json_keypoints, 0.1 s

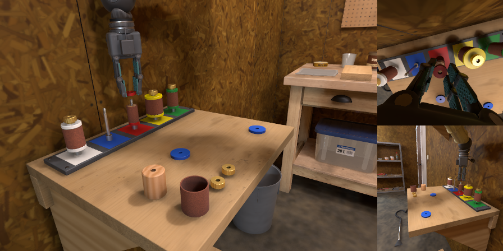R 925 -422 1015, 1 0 -100, -82 -58 0, 29. Base. Camera 631 208 1165, 19 -91 -37, -98 -19 -4
{"arm": {"points": [924.8, -421.7, 1135.3, 945.4, -407.5, 1015.4, 905.4, -435.6, 1015.1]}, "base": [0.0, 0.0, 0.000]}

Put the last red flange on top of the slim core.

{"arm": {"points": [925.2, -421.3, 1129.6, 941.8, -409.9, 1009.7, 909.7, -432.5, 1009.5]}}
